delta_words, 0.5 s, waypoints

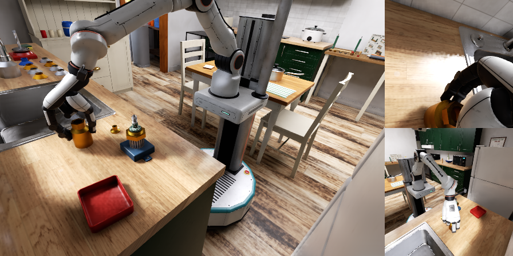R -349 394 542, 19 98 4, -96 20 -20, 52, tips 21 28 177, 34 100 178, 9 102 178, -15 61 79, -31 60 72. Base. Camera 449, 4 55 84, 100 -7 0

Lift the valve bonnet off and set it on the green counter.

R up 3 tipaway 0 open 13t500492500i500510500m500509500r501498502l501499502 B500500500
